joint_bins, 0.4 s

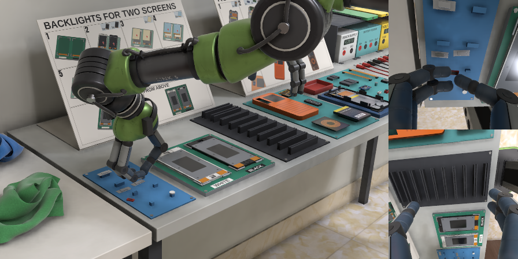R joints -23 -11 104 -17 -57 -152, 437 -97 939, 0 0 -100, -100 -1 0, 115, tips 0 -66 146, 12 65 147, -12 65 147. L joints 27 4 71 39 -97 60, 422 303 836, 0 -9 -100, -1 -100 9, 2, tips 0 10 129, 12 -11 131, -12 -6 129. Torso joints 812. Base. Camera -379 924 1366, 67 -63 -39, -68 -73 3

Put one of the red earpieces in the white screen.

128 128 128 128 128 128 233 128 128 128 128 128 128 128 128 128 86 137 117 140 156 157 0 128 128 128 128 128 128 128 128 128 128 128 128 128
